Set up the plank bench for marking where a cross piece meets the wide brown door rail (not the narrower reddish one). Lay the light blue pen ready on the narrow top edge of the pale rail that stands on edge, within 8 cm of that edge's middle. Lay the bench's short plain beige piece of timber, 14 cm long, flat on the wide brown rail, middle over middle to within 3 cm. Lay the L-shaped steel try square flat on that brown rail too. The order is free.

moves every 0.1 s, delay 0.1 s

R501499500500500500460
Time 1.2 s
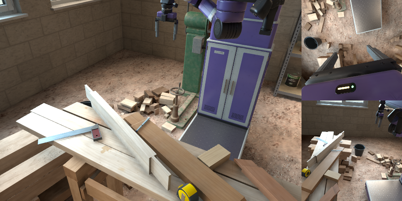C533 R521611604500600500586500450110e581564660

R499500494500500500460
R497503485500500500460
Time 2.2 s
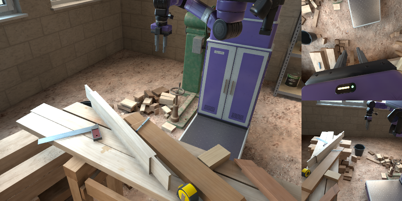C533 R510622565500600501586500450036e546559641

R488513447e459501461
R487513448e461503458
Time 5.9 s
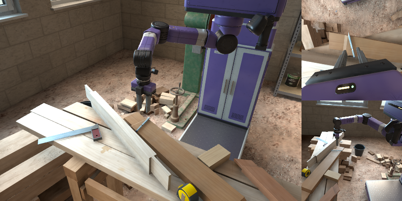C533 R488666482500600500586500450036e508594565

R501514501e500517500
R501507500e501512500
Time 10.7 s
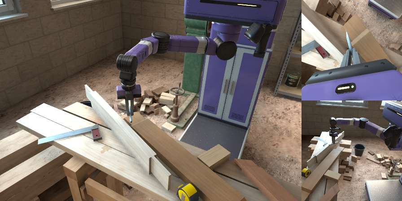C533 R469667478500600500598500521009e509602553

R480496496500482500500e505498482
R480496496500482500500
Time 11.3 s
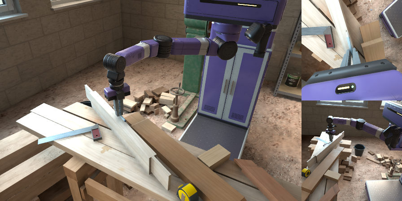C533 R456667476501600500584500554009e512604539

hold
hold
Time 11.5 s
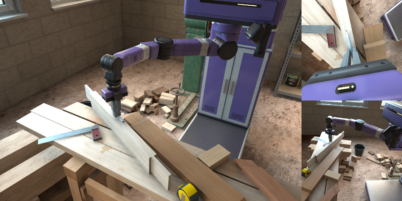C533 R454668476500600500582500557009e513604538

hold
hold
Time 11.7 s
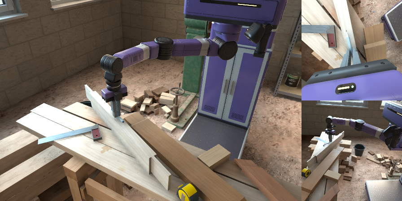C533 R454668476500600500582500557009e513604539

hold
R501497500
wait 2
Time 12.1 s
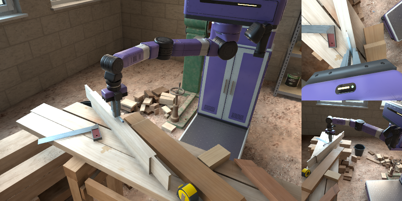C533 R454667476500600500582500557009e513604539

hold
R500502500
R501506500
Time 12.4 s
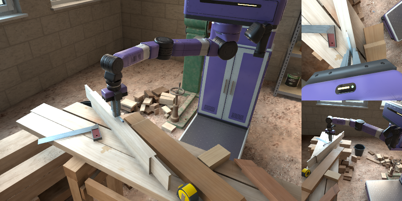C533 R454667476500600500583500556009e513604538

R501508500
R501507500500500500517
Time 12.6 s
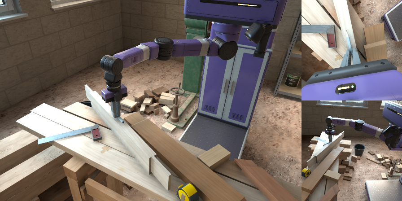C533 R454669476500600500582500557009e513605539

R501504500
hold
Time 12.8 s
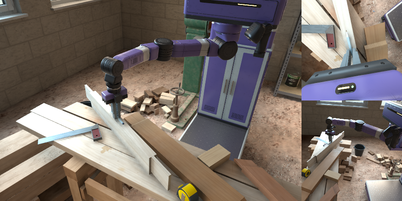C533 R454671476500600500583500557009e513606539

hold
hold
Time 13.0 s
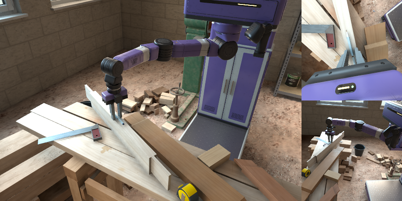C533 R454671476500600500583500556026e513606538

hold
R501491501
R500483501500498500500
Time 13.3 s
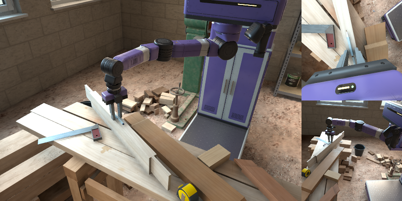C533 R454670476500600500583500557026e513605538

R497479501502492502500
R495482502505487504500
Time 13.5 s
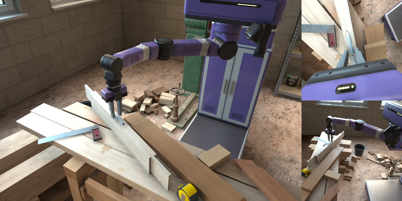C533 R454666476499600501579500561026e513603537

R490486503505484505500
R486490503505483505532
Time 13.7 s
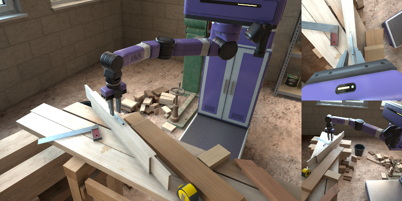C533 R452663477495600505572500570026e514602535

R484495503505483505500
R484498502505483506500
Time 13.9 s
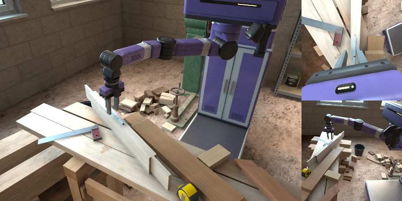C533 R448662477491599507562500578056e516601531

R482501503504483507500
R483502502503482507500
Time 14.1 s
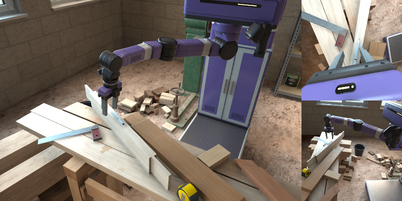C533 R444662478485598509551500586058e516602530

R483503502503483507500e496499508
R483504501503483507500e497498510
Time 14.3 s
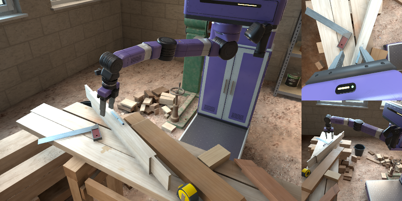C533 R440663478479597509539500592058e515602532

R483504501502483507500
R483504501501483507500
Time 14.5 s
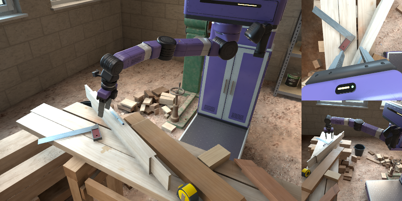C533 R437665479473596508527500596058e514602534

R480507501501485507500
R476510502501487506500
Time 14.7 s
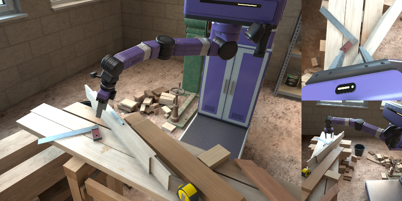C533 R432666479467594505516500599058e513603537

R475512501500486506500
R476512501500484507500
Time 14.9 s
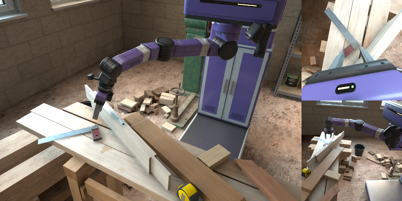C533 R427669479463593502505500600058e513606537

R477512501499483508500
R477513501499483508500
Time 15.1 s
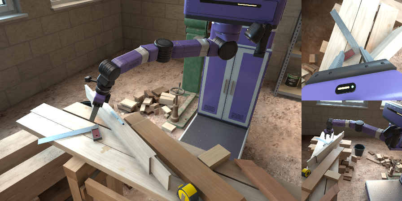C533 R421673479458591497492500600058e512608540

R477513500498483507500
R478513500498483507500
